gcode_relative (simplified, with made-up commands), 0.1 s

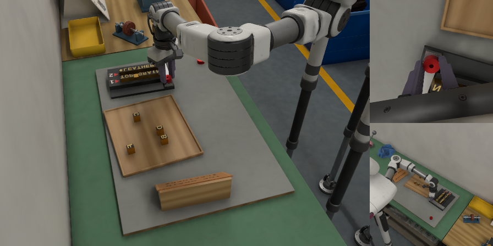R 636 -196 53, 0 0 -100, 88 47 0, 26. Base. Camera 822 780 772, -17 -71 -68, -96 26 -3

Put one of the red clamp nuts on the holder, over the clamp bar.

G91 G1 X0.0 Y0.0 Z0.0 A0.0 B0.0 C0.0 S0.5
